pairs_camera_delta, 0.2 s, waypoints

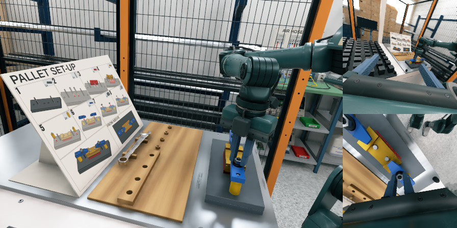R 163 107 526, -9 92 37, 75 31 -59, 17. L 361 122 14, -72 -25 65, 70 -24 68, 110. Base. Camera 376, 8 -93 -37

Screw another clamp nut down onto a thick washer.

R: position x=+1 y=+1 z=-1 rotation rx=-0.2 ry=+0.0 rz=+0.1 grip=-5 | L: position x=+0 y=+0 z=+0
